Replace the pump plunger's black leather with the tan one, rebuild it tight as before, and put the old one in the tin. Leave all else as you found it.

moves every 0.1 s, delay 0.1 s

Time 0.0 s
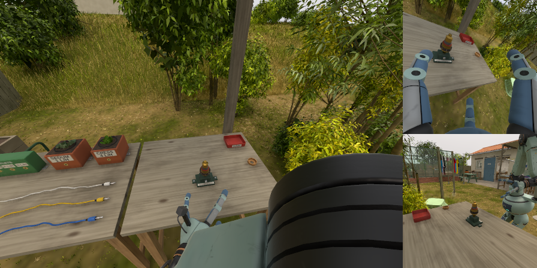C537 R510619304539526588592498460142t500418647i571541647m429541647e522524245

hold
R500498500
R500491500e500491500
R500483501e498483500
R500477502e499477499
R500473501500500500500e503475497
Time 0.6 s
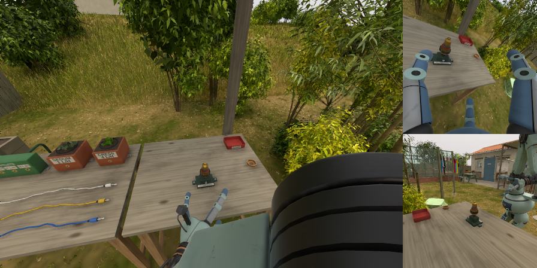C537 R510618305539526588592498460142t500418647i571541647m429541647e523523244

R500474500e502475497
R501477500e498477499
R500478501e495477499
R500480501e492478499
R500482500e490478499
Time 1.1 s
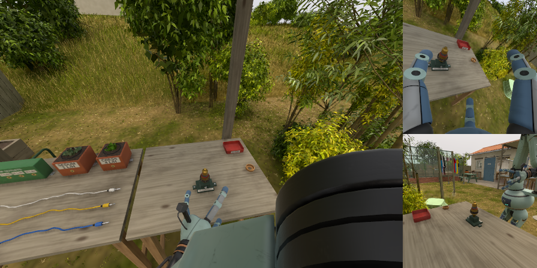C537 R510617306539526589592499460142t500418647i571541647m429541647e523524244

R500488499e485481500
R500496498e489490500
Re495497500
hold
hold
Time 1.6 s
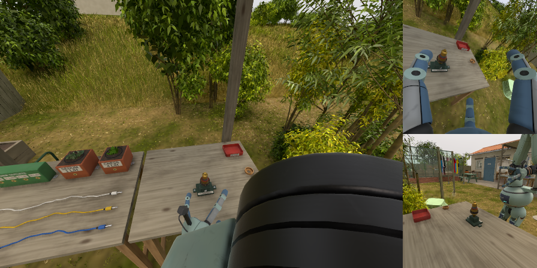C537 R510621305539526588592498460142t500418647i571541647m429541647e518524244

hold
hold
B507499502
B521496505
B537492508
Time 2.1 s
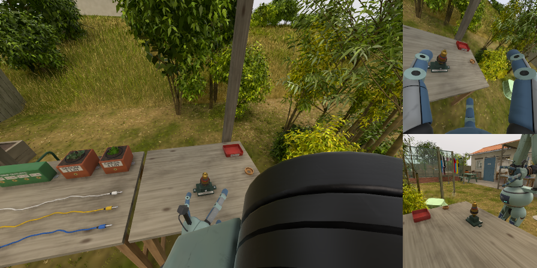C536 R511620306539525589592498460142t500418647i571541647m429541647e519524246

B547490510
B549490511
B542491510
B529494507
B512498503
